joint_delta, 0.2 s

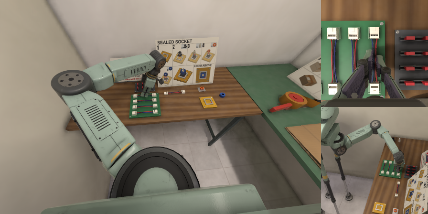R joints -46 102 97 101 92 98 37, 739 51 815, 0 36 -93, 100 -1 0, 8. Torso joints 603. Base. Camera 230 -7 1325, 60 -6 -79, -9 -100 0

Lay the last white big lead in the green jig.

R496496497500498495503492 B500500500
